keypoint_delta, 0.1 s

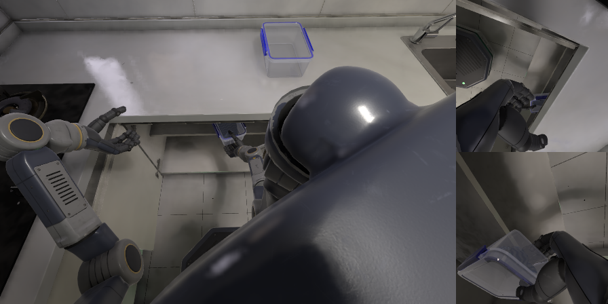R 13 804 536, -54 6 84, 3 100 -5, 69, tips 15 6 124, 21 90 126, 4 90 125, -12 90 121, -27 87 109. L -289 433 341, 47 24 85, 11 -97 22, 68, tips 15 -6 124, 21 -88 125, 4 -88 125, -13 -89 121, -27 -91 109. Camera 1323, 0 87 49, 100 0 0

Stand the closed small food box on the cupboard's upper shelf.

R493503525509516505507486506t499532495i500483500m500489499r500494500l500501500 L500500500500496500499504499t500501500i500500500m500500500r500500500l500500500
